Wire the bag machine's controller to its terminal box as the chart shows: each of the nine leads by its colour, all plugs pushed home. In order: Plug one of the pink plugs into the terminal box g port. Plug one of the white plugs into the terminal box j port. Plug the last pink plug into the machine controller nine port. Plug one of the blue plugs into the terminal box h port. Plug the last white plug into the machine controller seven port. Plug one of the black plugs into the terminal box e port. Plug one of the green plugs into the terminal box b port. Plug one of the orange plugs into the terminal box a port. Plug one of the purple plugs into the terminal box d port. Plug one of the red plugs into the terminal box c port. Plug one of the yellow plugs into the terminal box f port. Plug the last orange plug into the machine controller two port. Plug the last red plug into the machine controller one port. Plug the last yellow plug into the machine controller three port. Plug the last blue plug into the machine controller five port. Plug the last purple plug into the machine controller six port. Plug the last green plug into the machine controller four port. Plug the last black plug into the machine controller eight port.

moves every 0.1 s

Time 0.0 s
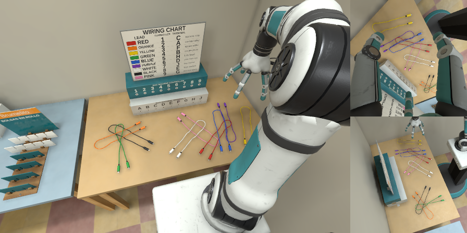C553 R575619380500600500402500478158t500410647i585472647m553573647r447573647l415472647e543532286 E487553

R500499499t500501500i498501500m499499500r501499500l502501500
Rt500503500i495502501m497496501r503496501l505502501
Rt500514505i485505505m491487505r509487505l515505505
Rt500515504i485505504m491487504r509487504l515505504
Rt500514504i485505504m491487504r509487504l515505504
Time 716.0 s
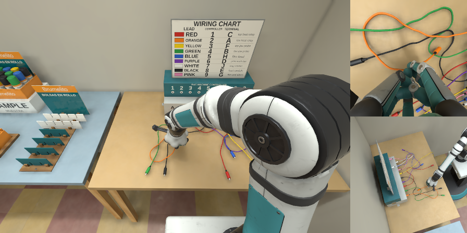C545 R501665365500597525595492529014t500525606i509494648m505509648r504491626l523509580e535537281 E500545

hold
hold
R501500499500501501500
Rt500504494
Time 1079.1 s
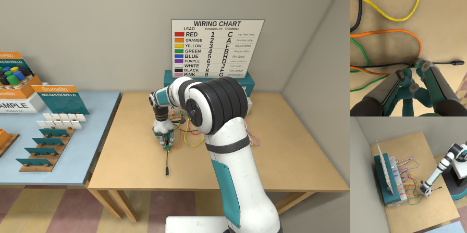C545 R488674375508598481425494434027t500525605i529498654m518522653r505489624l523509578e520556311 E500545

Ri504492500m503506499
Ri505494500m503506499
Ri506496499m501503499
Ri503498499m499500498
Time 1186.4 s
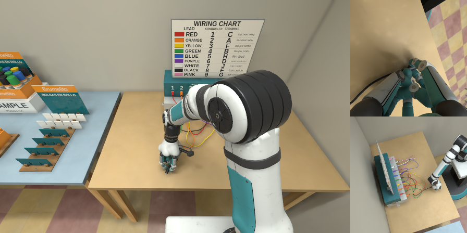C545 R493676343492594468401489494017t500525605i517491651m504513649r504489624l523509578e528544297 E500545

R501488499m503495499
R501491499i493505497m502494499
R501494500m501494499
Ri492505497
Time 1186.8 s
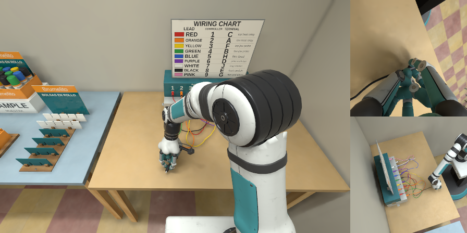C545 R493672343492595468401489494018t500525606i516491651m504513649r504489624l523509578e529543295 E500545

hold
hold
hold
hold
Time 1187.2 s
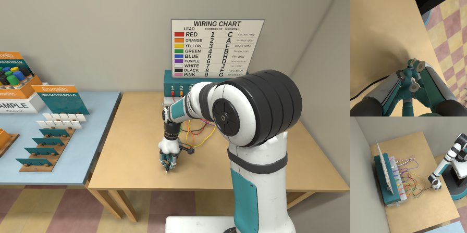C545 R493672343492595468401489494017t500525605i514490651m504513649r504489624l523510579e529543295 E500545

hold
hold
R503490497501497500500
R505479496502494499500
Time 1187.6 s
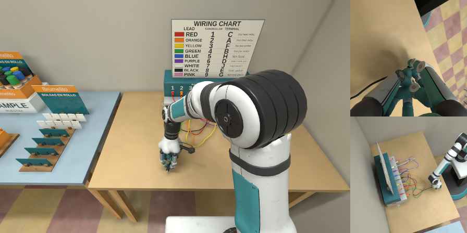C545 R493669342493595469401490491017t500525606i514490651m504513649r504489624l523509579e530542294 E500545

R507473496503492499500
R509473497503490500500
R512477499502488500500
R515482502501487499500
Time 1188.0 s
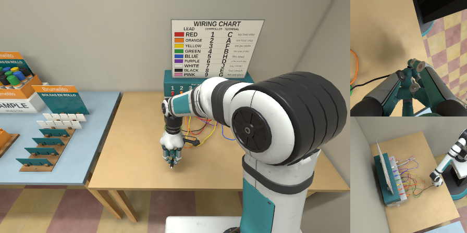C545 R498659342498596472404491474017t500525605i514490651m504513649r504489624l523510579e533538286 E500545

R517486505502486500500
R518489506502485500500
R519491507501485500500
R519493507501485500500
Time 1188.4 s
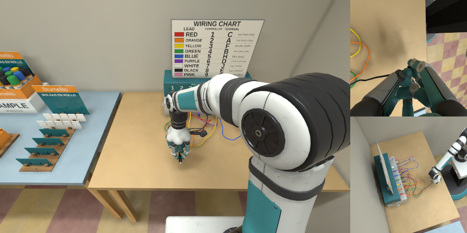C545 R506655345504597474412491453017t500525606i514490651m504513649r504489624l523509579e535537283 E500545

R519495508501485500500
R519495508501485500500
R520495508501485500500
R520495507501485500500
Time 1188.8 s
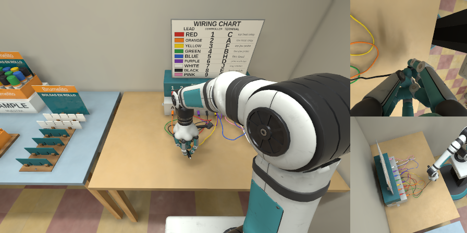C545 R514653349509597477425492434017t500525605i514490651m504513649r504489624l523510579e537537282 E500545

R520496507501485500500
R519496508502485500500
R519497510501486500500
R519498511501486500500
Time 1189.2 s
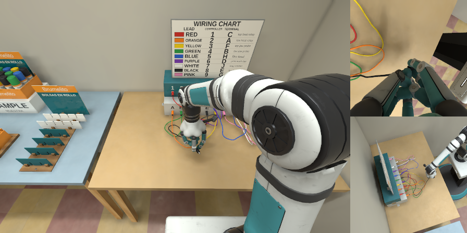C545 R522652353513597481441492419017t500525606i514490651m504513649r504489624l523509579e539537282 E500545

R519500512501486500500
R519501513501486500500
R518502515501486500500
R517503516501487500500
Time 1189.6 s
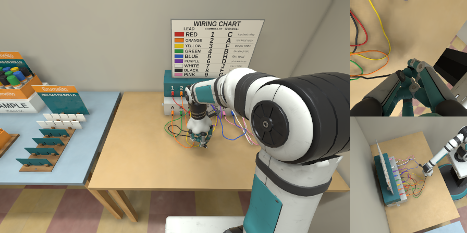C545 R530653360516598485460493409017t500525605i514490651m504513649r504489624l523510579e539537284 E500545

R516505517500488500500
R516507518500488500500
R514508519501488500500
R511511519501489500500
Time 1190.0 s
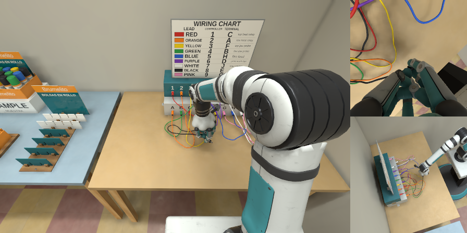C545 R536656369519598488477493403017t500525606i514490651m504513649r504489624l523509579e540539290 E500545

R504515519500491500500
R496519517500493500500
R491518513501495500500
R490514507
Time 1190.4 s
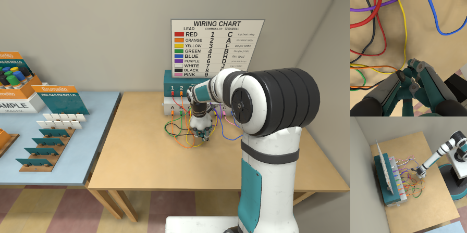C545 R534664375520598490487493401017t500525605i514490651m504513649r504489624l523510579e538544299 E500545

R494507503
R499502500
hold
hold
hold
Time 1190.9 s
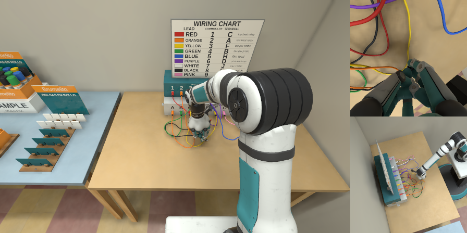C545 R533666376520598490487493401017t500525605i514490651m504513649r504490624l523510579e537545301 E500545

hold
hold
R502505501500495500500
R502511502500490500500
R502514502500488500500
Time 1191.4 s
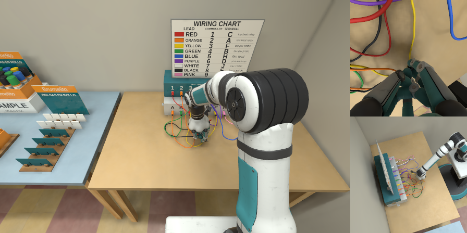C545 R533669377521598492496493400017t500525605i514490651m504513649r504489624l523510579e537545302 E500545

R501514502501489500500
R501514501501493500500
R501513500500497500500
R501508499
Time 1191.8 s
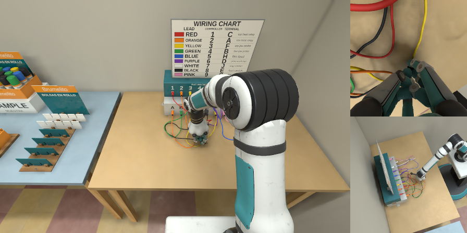C545 R534675378522597494505493400017t500525605i514490651m504513649r504489624l523510579e536547305 E500545

hold
R501499499
hold
hold
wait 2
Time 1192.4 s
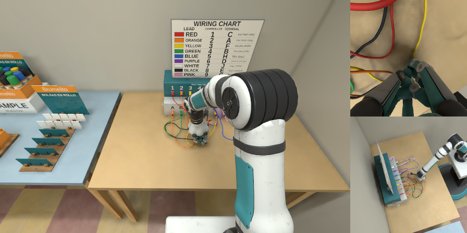C545 R534675378522597494505493400017t500525605i514490651m504513649r504489624l523510579e536548306 E500545

Rt500503494i507500501m505504501
Rt500503494i507501501m506504500
Rt500503494i508502500m507503500
Rt500503494i508502500m507503500
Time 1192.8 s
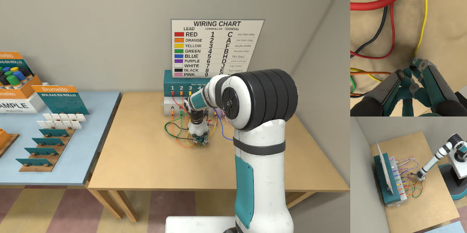C545 R534675378521597494505493400021t500525606i520491651m510517650r504489624l524509578e536548306 E500545

Ri507500500m506504500
Ri506497500m504505500
Ri501497499m502507500
Ri500499498m502504499
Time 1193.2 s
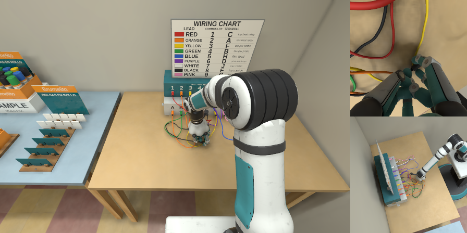C545 R534675378521597494505493400026t500525605i526489651m514523650r504489624l523509578e536548306 E500545

Ri502500498m502503499
Ri503501499m502501498
Ri502501498m502500498
hold
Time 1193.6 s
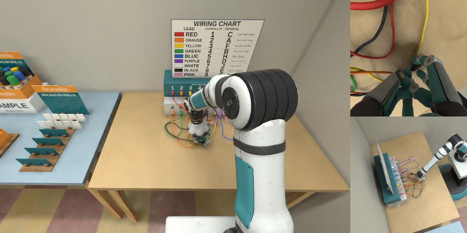C545 R534675378521597494505493400027t500525606i527490648m516524647r504489624l523509578e536548306 E500545

R500499499500499500500i500501498m501499499
R498499498500497500500
R496499497501494501500
R495499496501493501500
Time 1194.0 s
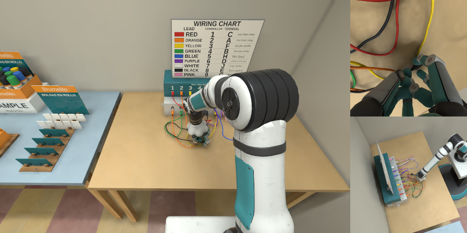C545 R532675377521598496512494401027t500525606i527491647m517523647r504489624l523509578e536547305 E500545

R495500496500493501500
R495503496500494501500
R496504497500496501500
R499502498500498500500
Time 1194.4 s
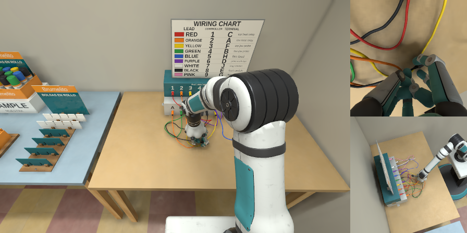C545 R530677376520598498519494402027t500525605i527491647m517523647r504489624l523509578e535547304 E500545

Rt500503495
hold
hold
Ri494502500m496495500
hold
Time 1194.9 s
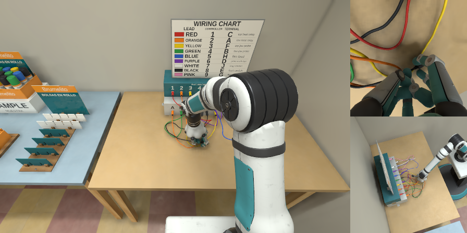C545 R530677376521598498519494402026t500525606i525492647m515521647r504489624l523509578e535547304 E500545

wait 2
Rt500503494
hold
Rt500503494
hold
Rt500503494
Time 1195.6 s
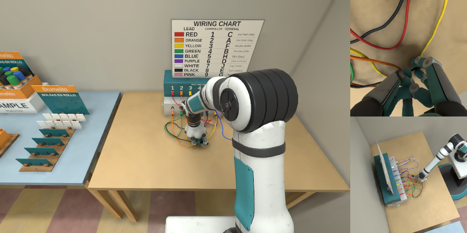C545 R530677376521598498519494402023t500524607i521493647m513518647r504489624l524509578e535547304 E500545

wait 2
R500500499
R501501499
R501500499
hold
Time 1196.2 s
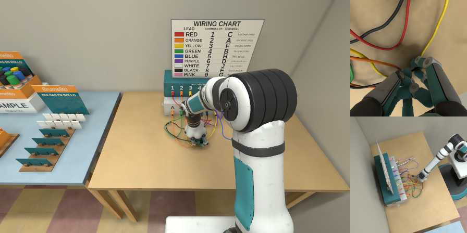C545 R530677376521598498519494402023t500525605i521493647m513518647r504489624l523509578e535547304 E500545

hold
hold
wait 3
Ri494502500m496495500
hold
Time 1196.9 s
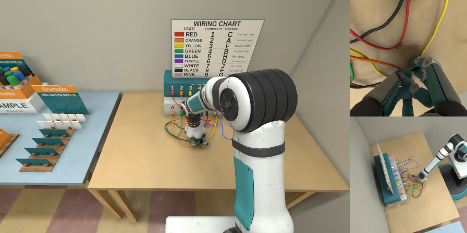C545 R530677376521598498519494402022t500525605i519494647m512516647r504489624l523509578e535547304 E500545

Ri494502500m496495500
Ri494502500m496494499
Ri494502500m496494499
Ri494503499
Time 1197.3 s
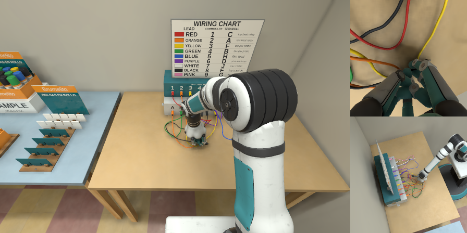C545 R530677376521598498519493402018t500525606i514494648m508512647r504489624l523509578e535547304 E500545

Ri494504499m498494499
Ri494505499m499493499
Ri494507498m500492499
Rt500503494i491509495m500490498
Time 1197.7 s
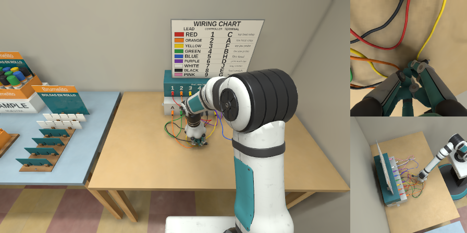C545 R530677376521598498519494402017t500525604i512495649m507512649r504489624l523510579e535547304 E500545

Rt500503494i491510493m500487496
hold
hold
hold
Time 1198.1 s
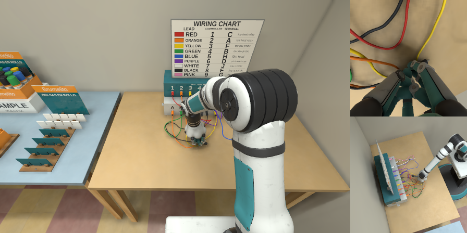C545 R530677376521598498519493402016t500525606i511495648m506511649r504489624l524509578e535547304 E500545

R500499499
R500496499
R501494499
R501491499t500503494i499505498m503500499
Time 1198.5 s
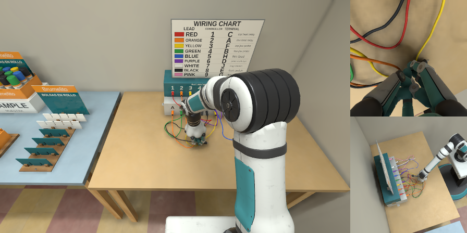C545 R530675376521598498519493402016t500525604i510494648m505510649r504489624l523510579e535546303 E500545

R501489499t500503494i500507498m507502500
R501491499t500503495i501509498m509502501
R501495500i500511497m508498499
R501498500t500503495i496510495m505491497
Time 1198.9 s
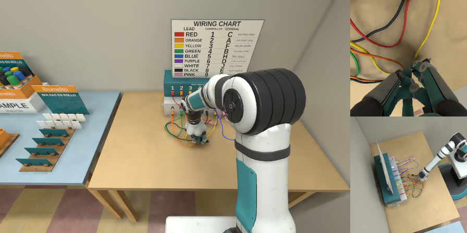C545 R530672376521598498519494402021t500525605i515499648m511515649r504489624l523509579e535545302 E500545

Ri492507494m501487494
hold
hold
Rt500503494i496499500
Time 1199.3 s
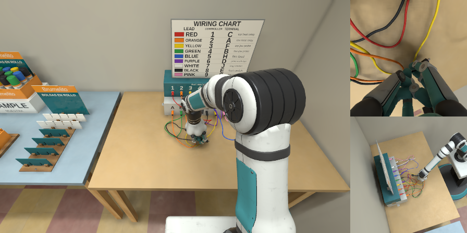C545 R530672376521598498519494402019t500525605i512497647m509513648r504490624l523510579e535545302 E500545

Ri493499499
Rt500503494
Rt500503495i493504498
Ri494509497
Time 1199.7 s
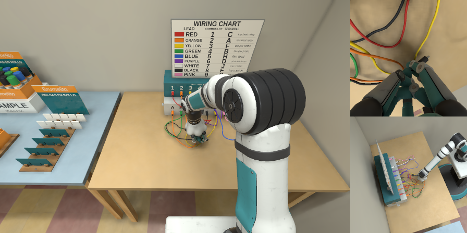C545 R530672376521598498519494402017t500525606i508492648m510508646r504489624l524509579e535545302 E500545

Ri495513495
hold
R498501499500503500500
R496503499500506501500t500503493i503502500
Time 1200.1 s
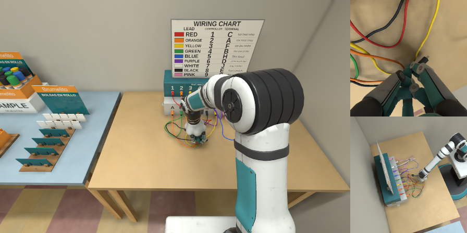C545 R529673376521598497516493402018t500525605i507496646m510510646r504489624l523510579e535546302 E500545

R495505500500507501500t500503494i505502500
R496506500500506500500i508502501
R498507499t500503495i507505500
R500507499i505507500
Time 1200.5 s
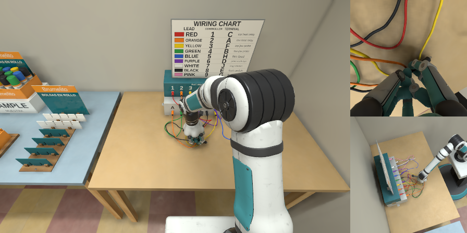C545 R527676376520598495510493401018t500525605i514495647m513508646r504489624l523509579e534547305 E500545

R501504499i501510499
hold
hold
Rt500503494i497500500m500498498
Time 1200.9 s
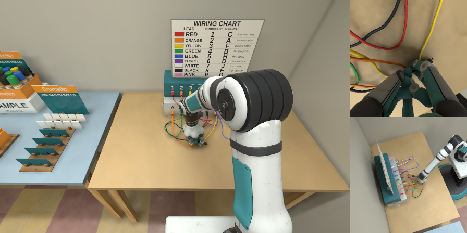C545 R527677376520598495510493401019t500525605i514497647m512509647r504489624l523510579e534548305 E500545

Rt500503494i506498500m504505500
Rt500503495i506498500
Rm504505500
Ri505498500m501505500
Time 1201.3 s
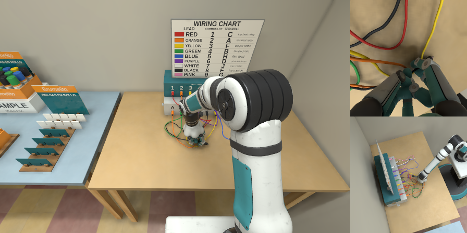C545 R527677376520598495510493401022t500525605i519495647m516514646r504490625l523510579e534548305 E500545

Rt500503493i502499500m499504500
Ri501499499m498503500
hold
Rt500503494i501499499m499501500
Ri501499500
Rt500503494m499501500
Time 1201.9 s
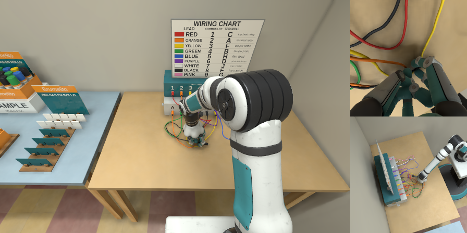C545 R527677376520598495510493401023t500525606i521493647m513518646r504489624l524509579e534548305 E500545

Rt500503494
Rt500503495
hold
R502499498500498499500
R504500497500495498500
R504500496500493497500
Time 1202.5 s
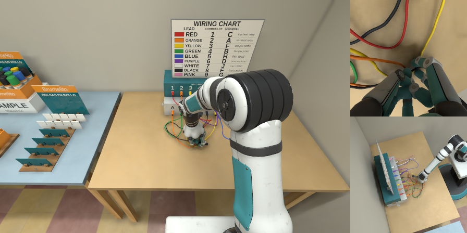C545 R528677376522597496515493401023t500525606i521493647m513518646r504489624l523509578e534548305 E500545

R504499496500493497500
R503499497500494497500
R503500497500496498500t500503494
R502500497500497498500
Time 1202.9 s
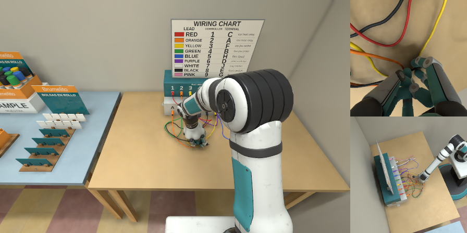C545 R529677375526596498522492403023t500525605i521493647m513518646r504489624l523509578e533547304 E500545

R502499498500498499500t500503494
hold
Rt500503494
hold
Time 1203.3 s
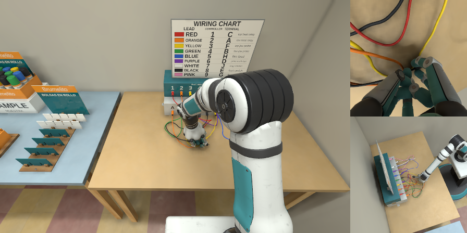C545 R530677374527596498523492403023t500524607i521493647m513518646r504489624l524509578e533547304 E500545

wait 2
Rt500504493
hold
Rt500503494
Rt500503494
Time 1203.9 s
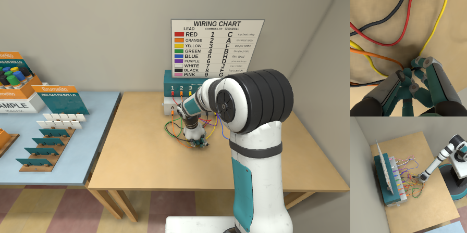C545 R530677374527596498523492403023t500525606i521493647m513518646r504489624l523509578e533547304 E500545

Rt500503494
hold
hold
R502500499
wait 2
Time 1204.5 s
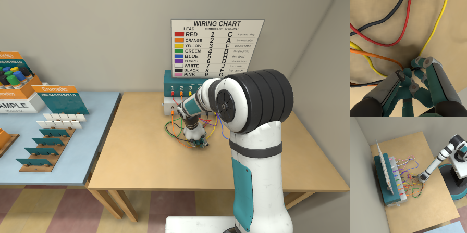C545 R530677374527596498523492403023t500525606i521493647m513518646r504489624l523509578e533547304 E500545

hold
Ri498500500m499499500
hold
hold
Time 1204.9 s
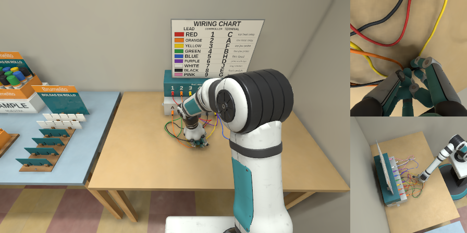C545 R530677374527596498523492403022t500525606i520493647m512517646r504489624l523509578e533547304 E500545

hold
Rt500503494
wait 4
R501498499
R502497499
hold
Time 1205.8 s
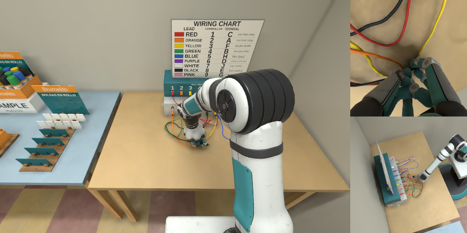C545 R530677374527596498523492403022t500525606i519493647m512517646r504489624l523509578e533547304 E500545

hold
hold
Ri494502500m496495500
hold
Ri494502500m496495500
